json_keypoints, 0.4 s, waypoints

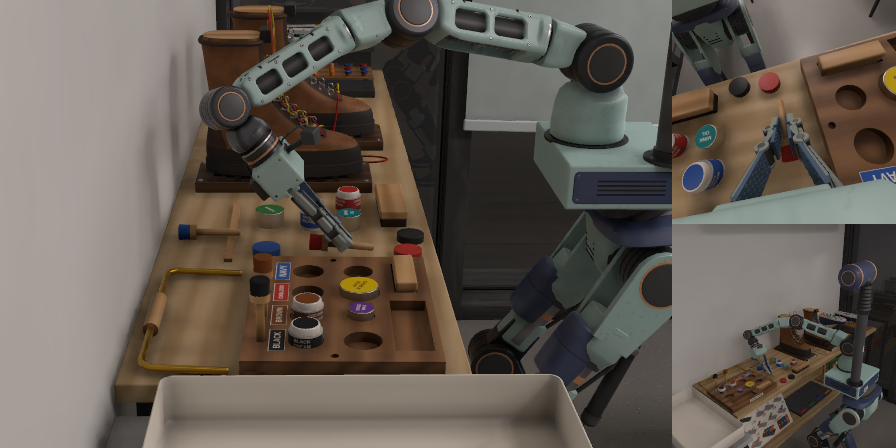R 483 239 42, -64 -1 -77, -1 100 0, 10. Base. Camera 536 1825 687, -3 -93 -37, -100 3 1
{"arm": {"points": [560.5, 239.4, 133.5, 483.6, 223.6, 41.5, 483.4, 253.9, 41.5]}, "base": [0.0, 0.0, 0.000]}

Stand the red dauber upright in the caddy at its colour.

{"arm": {"points": [553.2, 265.9, 209.8, 496.5, 255.2, 104.1, 496.4, 275.2, 104.0]}, "base": [0.0, 0.2, 0.000]}
